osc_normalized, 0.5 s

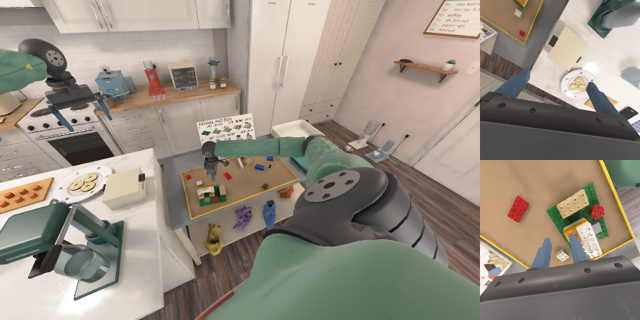R 678 -394 117, 0 1 -100, -67 74 1, 34. L 899 -37 533, 0 0 -100, 0 100 0, 110. Camera 125 -63 847, 52 -51 -69, -70 -71 0

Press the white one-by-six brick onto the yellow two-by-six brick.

[0.081, -0.518, 0.007, -0.006, 0.003, -0.578, 0.53, 0.002, 0.001, -0.001, 0.000, 0.000, -0.001, -1.00]
